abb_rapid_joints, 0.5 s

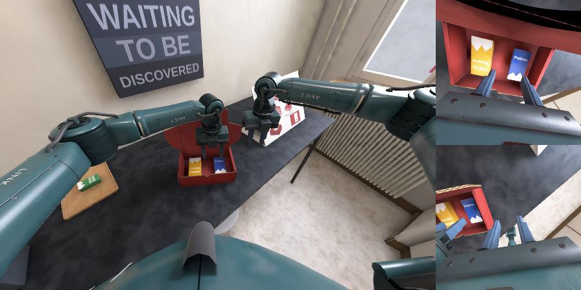R joints 95 38 -96 89 -86 87 -131, 513 -186 159, 1 -1 -100, 3 -100 1, 35. L joints 84 5 -89 68 -96 88 -116, 513 -22 104, 1 0 -100, 2 -100 0, 54. Torso joints 323. Base. Camera 112 -8 517, 74 -6 -67, -9 -100 0
T_ROB_R: MoveAbsJ [95.5,37.8,-96.1,88.8,-86.3,87.4,-131.1], vmax, fine, tool0;
T_ROB_R: g_MoveTo 35.0;
T_ROB_L: MoveAbsJ [83.6,5.3,-88.8,68.3,-96.4,87.8,-115.9], vmax, fine, tool0;
T_ROB_L: g_MoveTo 54.2;
Set_torso [322.6];
Set_base [0.0,0.0,0.0];

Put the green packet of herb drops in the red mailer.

T_ROB_L: MoveAbsJ [83.7,31.5,-87.9,91.6,-95.2,89.2,-110.8], vmax, fine, tool0;
T_ROB_L: g_MoveTo 92.2;
